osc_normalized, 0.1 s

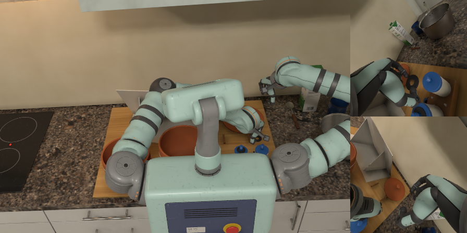R 408 -235 339, 0 0 -100, 97 24 0, 26, tips 13 13 91, 13 66 92, 5 37 62. L 371 -208 179, 4 0 -100, -85 53 -3, 16, tips 14 -18 91, 14 -58 92, 5 -37 55. Base. Camera -557 34 1127, 75 5 -66, 0 -100 -7

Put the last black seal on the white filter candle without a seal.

[0.000, 0.000, 0.000, 0.000, 0.000, 0.000, 0.37, 0.000, 0.000, 0.000, 0.000, 0.000, 0.000, 0.000, 0.000, 0.000, -0.017, -0.044, -0.023, 0.001, -0.001, 0.007, 0.95, 0.000, 0.000, 0.000, 0.000, 0.000, 0.000, 0.000, 0.000, 0.000, 0.000, 0.000, 0.000]
